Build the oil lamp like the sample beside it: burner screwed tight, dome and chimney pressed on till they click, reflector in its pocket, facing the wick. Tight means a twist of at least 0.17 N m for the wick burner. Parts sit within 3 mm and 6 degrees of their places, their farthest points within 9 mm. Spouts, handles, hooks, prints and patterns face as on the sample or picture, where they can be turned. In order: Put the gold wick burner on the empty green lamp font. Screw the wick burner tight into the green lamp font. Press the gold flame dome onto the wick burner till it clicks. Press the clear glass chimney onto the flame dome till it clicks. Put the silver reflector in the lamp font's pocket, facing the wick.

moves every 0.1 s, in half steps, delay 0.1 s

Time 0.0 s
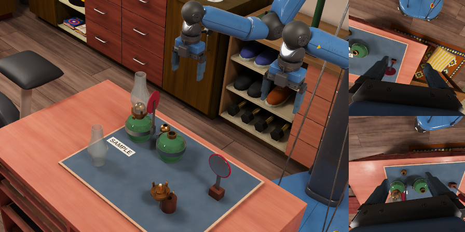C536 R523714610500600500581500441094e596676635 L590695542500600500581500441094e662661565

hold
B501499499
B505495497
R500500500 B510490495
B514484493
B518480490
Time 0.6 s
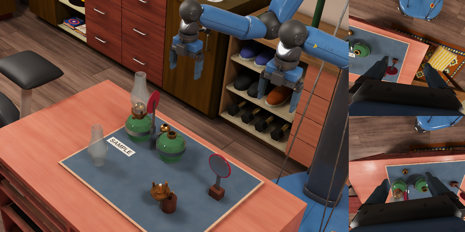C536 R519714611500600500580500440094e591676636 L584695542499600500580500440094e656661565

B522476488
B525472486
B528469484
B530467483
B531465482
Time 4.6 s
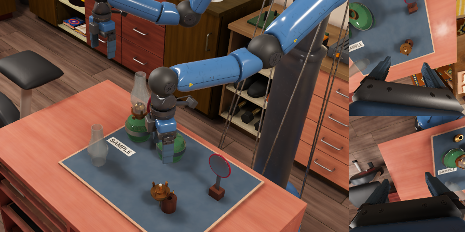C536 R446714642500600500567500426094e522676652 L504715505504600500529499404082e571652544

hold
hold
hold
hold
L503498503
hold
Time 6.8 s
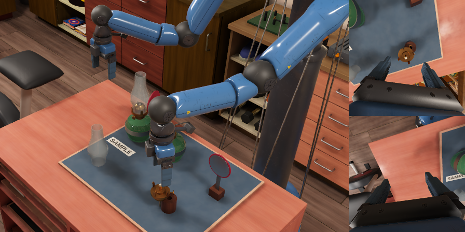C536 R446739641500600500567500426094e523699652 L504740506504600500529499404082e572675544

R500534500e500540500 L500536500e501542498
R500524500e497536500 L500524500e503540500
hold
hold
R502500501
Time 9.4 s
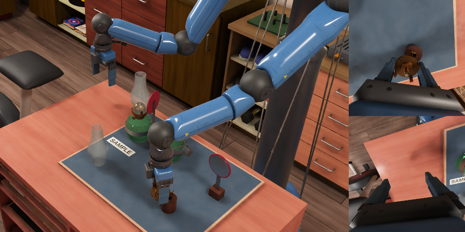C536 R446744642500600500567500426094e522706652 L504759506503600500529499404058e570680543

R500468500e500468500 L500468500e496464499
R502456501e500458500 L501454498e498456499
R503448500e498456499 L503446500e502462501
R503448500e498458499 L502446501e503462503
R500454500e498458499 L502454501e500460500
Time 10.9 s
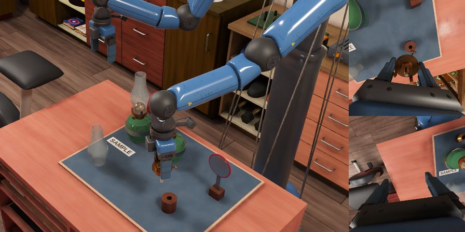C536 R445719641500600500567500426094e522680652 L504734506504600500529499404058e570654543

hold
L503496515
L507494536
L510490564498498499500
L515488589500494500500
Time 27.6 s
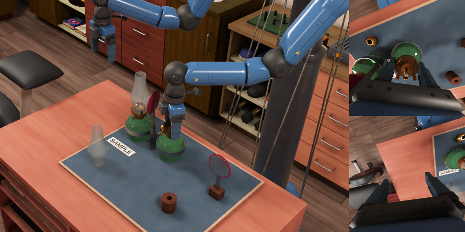C536 R446718642500600500567500426094e522680652 L512747567500600500520500402058e591678574

L500510500500598500500
L500512500502602501500
L502514501502602501500
L502514501500600500500
L502516501501602498500
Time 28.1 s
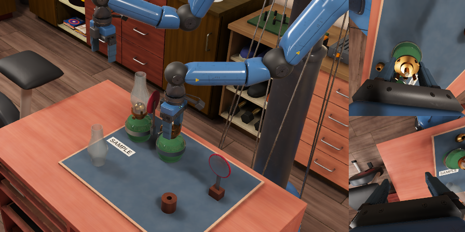C536 R446718642500600500567500426094e522680652 L512747567500600499433500426058e591678574

L502518501501602498500
L503520503501602498500
L503520503501602498500
L503522503501602498500
L503522503501602498500
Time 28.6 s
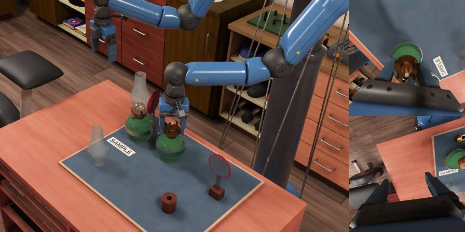C536 R446718642500600500567500426094e522680652 L512747567500600500401500513058e590678574

L503522503501600498500
L504522501501598498500
L504522501501582498500
L504520501501560498500
L506512502500534500500
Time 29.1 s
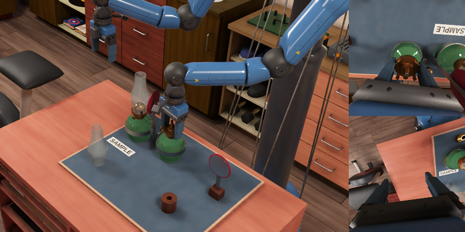C536 R446718642500600500567500426094e522680652 L512747567500600500444500583058e590678574

L506502502
L506500499
hold
hold
L504500498498500499520
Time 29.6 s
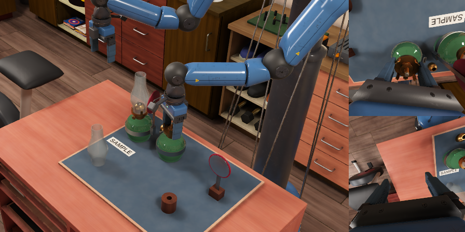C536 R445719642500600500567500426094e522680652 L512747567499600500453499588058e592678574

L503500500
hold
hold
hold
hold
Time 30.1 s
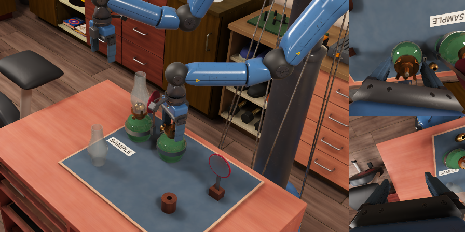C536 R446719641500600500567500426094e522680652 L512747567500600500453500588078e592678574

L500498500
hold
hold
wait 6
R502502481497496500500 L500478500
R503506458493492502500 L500456500
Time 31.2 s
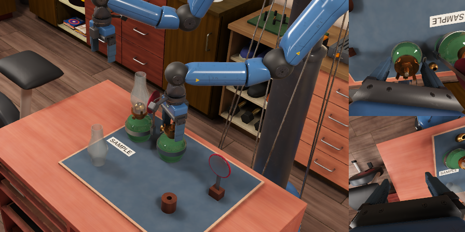C536 R446719640500600499568499427094e522680651 L512745567500600500453500588078e592678574

R506510433489486504500 L500440500
R508514411485480506500 L502430504502496501500
R508516398482478506500 L500424518505472507500
R509516394481478508472 L501430537509446515500
R507516393480478509500 L507452552515430520500
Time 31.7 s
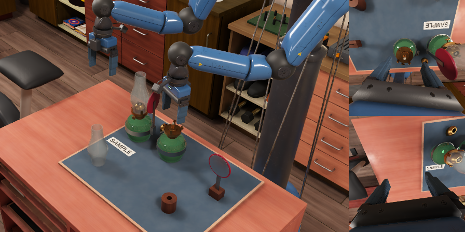C536 R448723615496599485580494441094e525681647 L512726571493600502435494576078e595680575

R509516394480476509500 L513476560519422521482
R508514395481476510500 L517506558523420519500
R506516394480478512500 L520532552527422517500
R506518394480478512500 L519548544533422516500
R506520394481478513500 L517556537536422516500
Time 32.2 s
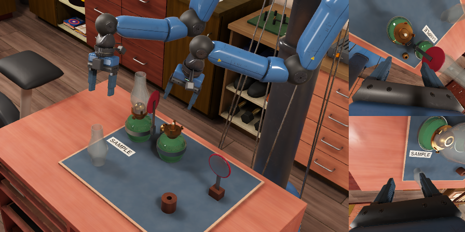C536 R450728586493594466592493461066e526680641 L516729586470595511405469508064e613686578

R503520394482480516500 L513562531538424513500
R504522400483480515500 L510564529541426513500
R503522417486484511500 L507566526545428511500
R501522439491490508500 L502568523549430509500
R498514465 L497568523552432509500
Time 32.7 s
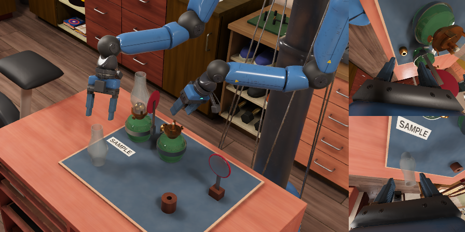C536 R451734562489587452597499477066e524678633 L518747594449584519431473433060e628688577

R497508487497498503500 L491566521553438507500
R498504499 L486560517543452504500
L481546513532466502500
L485528509517482501500
L492512504507494501500
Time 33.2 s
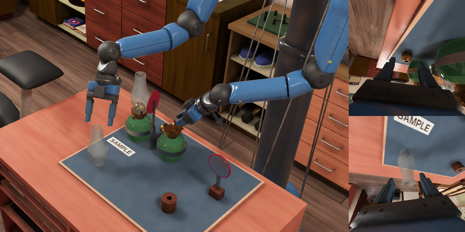C536 R451736560489587451597500478066e524677633 L515761598437574524464499407060e626688578

hold
L500502500500500500500
hold
hold
L500498500
hold
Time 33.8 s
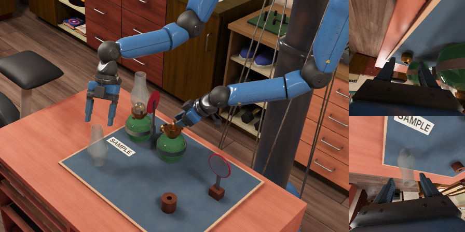C536 R451736560489587451597500478066e524677633 L514762598436573524465500406060e625688578

hold
L497494500
L493488502
L488492506
L481504508
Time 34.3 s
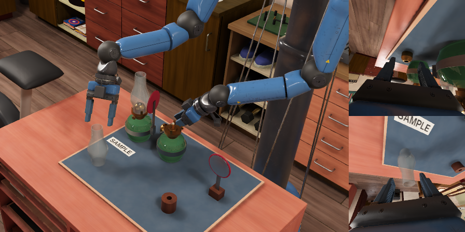C536 R451735560489587451597500478066e524677633 L513760598436573524465500406060e624688578

L473522511
L469534513
R498500499 L470532512
L477524510500500500460
L486516504500500500460
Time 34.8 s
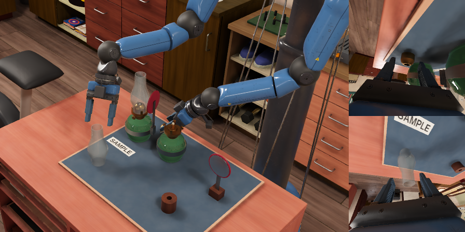C536 R451736560489587451597500478066e524677633 L505768602436573524465500406060e612686579

L494506501500500500460
L500502500
hold
L500498500500500500460
L500498500500500500490
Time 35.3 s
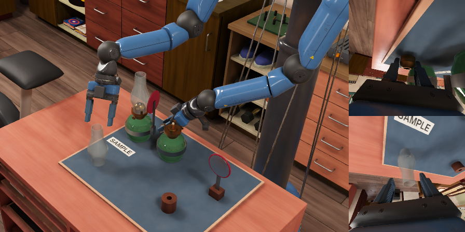C536 R451735560489587451597500478066e524677633 L504769602436573524465500406037e610685580

L500500500500500500490
L500500500500500500490
hold
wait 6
L503478500
L507454495500504500500
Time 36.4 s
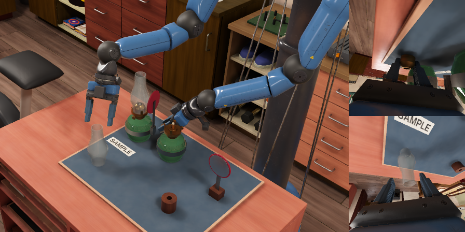C536 R451736560489587451597500478066e524677633 L505765602436573524465500407037e612686580

L511430486498516499500
L518412478497526497500
L521404468497532497500
L521404458500536497500
L519410445501538498500
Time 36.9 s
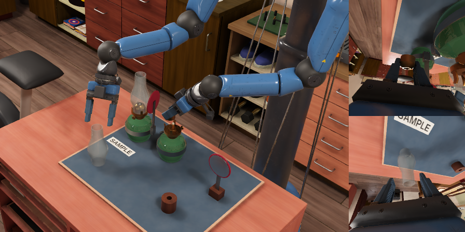C536 R451735560489587451597500478066e524677633 L510741593447575539441500420037e620687577

L515418435500538500500
L509434422502538501500
L504452416504536501500
L499480422504528501500
L494504438502520501500
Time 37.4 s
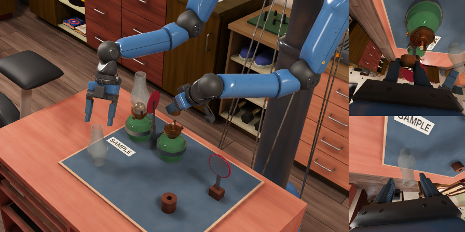C536 R451736560489587451597500478066e524677633 L512729572460573555419500441037e611685569

L495512465500510500500
L499508489
hold
L502502501
hold
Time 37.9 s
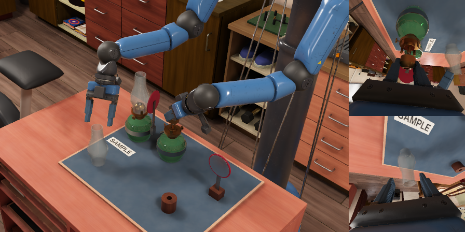C536 R451735560489587451597500478066e524677633 L511731569462573556417500444037e607684567

hold
hold
hold
L499508502
R502498501 L499516502
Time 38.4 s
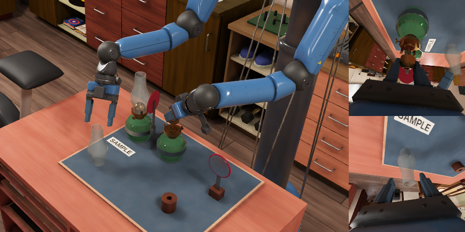C536 R451736560489587451597500478066e524677633 L511731569462573556417500444037e607684567

L499524502
L500528500
L500526500
L500520500
L500514500
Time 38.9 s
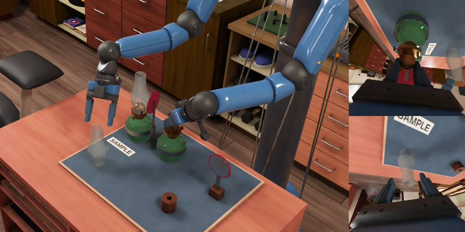C536 R451735560489587451597500478066e524677633 L511738569462573556417500444037e606684567

L500514500
L499516502
L499518504
L498524506
L495528506
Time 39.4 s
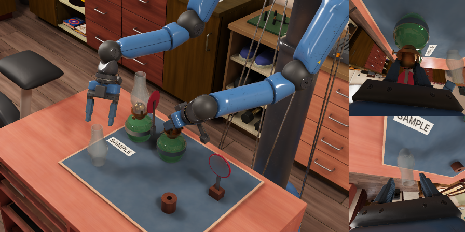C536 R452735560488587451597501478066e524677633 L511740569462573556417500444037e605683566

hold
L497526507
L497516503
L499506502
L500500500
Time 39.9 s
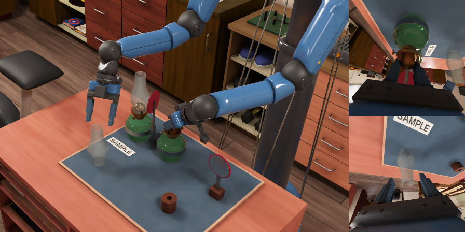C536 R451735560488587451597500478066e524677633 L511740569462573556417500444037e606683566

L500498500
hold
hold
L500498500500500500513
L500500500
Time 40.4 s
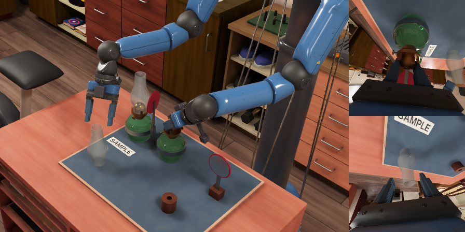C536 R451735560489587451597500478066e524677633 L511740569462573556417501444039e606683566

hold
hold
hold
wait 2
R500494500500490500500 L509486489
R497486500501478498500 L516470477
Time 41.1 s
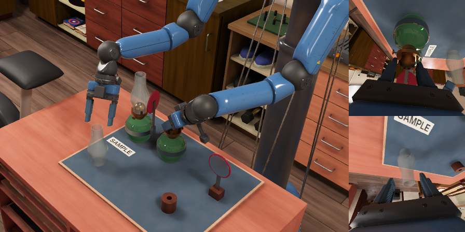C536 R451735560490587451598500481066e523677633 L512739568462573556417501444050e607684566

R494480501500470500500 L525458463498500499500
R497480500500468500500 L533452450495500496500
R498486499500478500500 L546456437489496488500
R498492499500488500500 L557462423482492480477
L562468417479490478500
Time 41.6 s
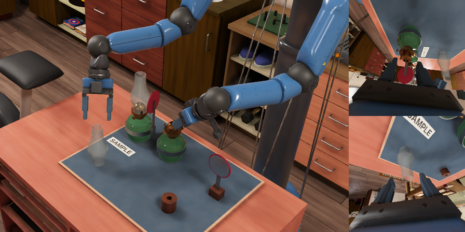C536 R450731560501587450600500503066e517673631 L523727553467581549419503441050e611685565

L565472414478488477500
L566476412475488477500
L566478412475488477500
L566482412475488477500
L563486412475488477500
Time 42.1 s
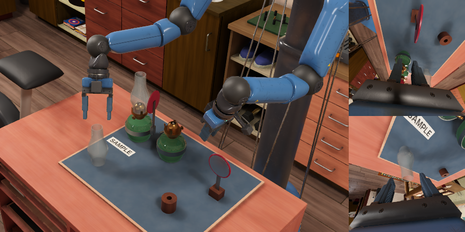C536 R450731560502587450600500503066e517673631 L541720529481595526428504431027e613685562

L554498428480492484500
L539506446486494489500
L522510469491496492500
L509508489
L501506498
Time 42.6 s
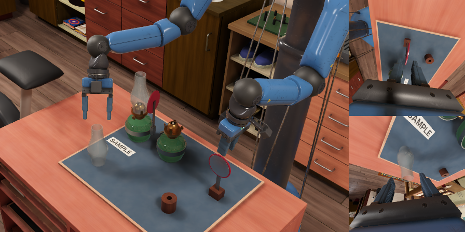C536 R450731560502587450600500503066e517673631 L550722516489598514432503427027e614684560

L499502502
hold
hold
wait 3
R502498501
hold
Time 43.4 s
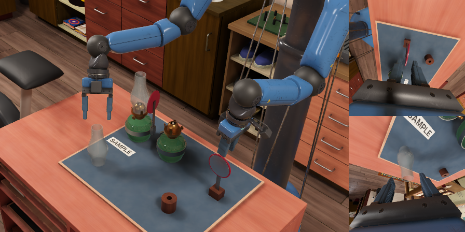C536 R450731560502587450600500503066e517673631 L550722517489598514432503427027e614684560

hold
hold
R502512491
R503526484
R502536478
R500540477
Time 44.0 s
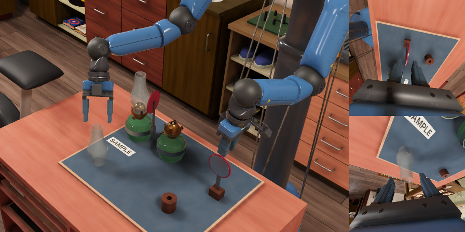C536 R451735557502587450600500503066e516672629 L550722517489598514432503427027e614684560

R501536480
R501526483500500500460
R500516490500500500460
R501506496500500500460
R501502498
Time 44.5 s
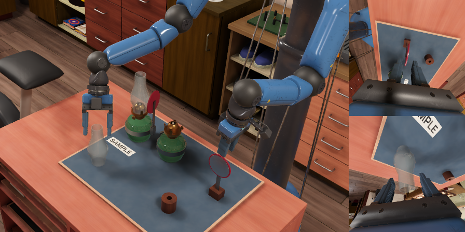C536 R451742553502587450600500503066e513669625 L550722517489598514432503427027e614684560

hold
R500500500500500500460
R500498500500500500460
hold
hold
hold
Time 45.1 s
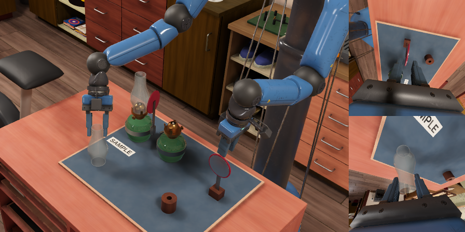C536 R451743553502587451600500503041e513668625 L550722517489598514432503427027e614684560

hold
R503480503
R509458502
R526436506
R546420509
R562418512
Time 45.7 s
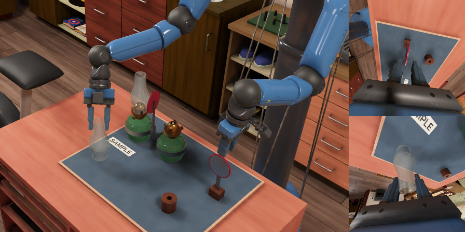C536 R456730554501587451600500503041e521675629 L550722517489598514432503427027e614684560

R571420514
R575426515
R581432514
R585440515
R588444515
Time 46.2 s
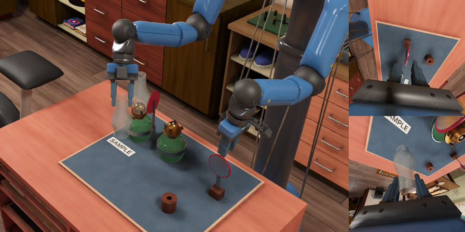C536 R475711558501587451600500503041e535682637 L550722517489598514432503427027e614684560

R593452516
R599462518
R603474519
R599486518
R583504516
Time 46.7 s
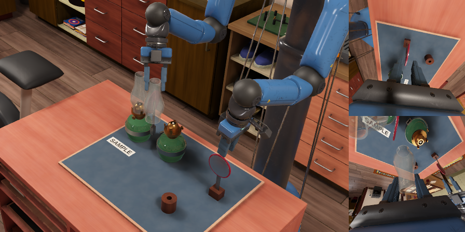C536 R504701564501587451600500503041e550687646 L550722517489598514432503427027e614684560

R562518512
R533518507
R512512502
hold
R500502500
